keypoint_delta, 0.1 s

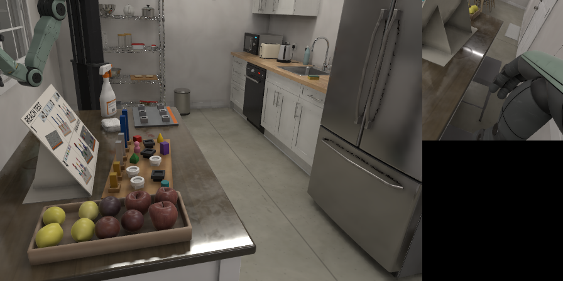R -918 335 1319, 31 95 7, 24 -1 -97, 69, tips 20 11 149, 27 100 150, 5 99 150, -16 100 145. Base. Camera 1462, 2 39 92, 100 -4 0

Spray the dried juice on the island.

R532507487518484518529492532t500501500i500499500m500499500r500499500 B500500500
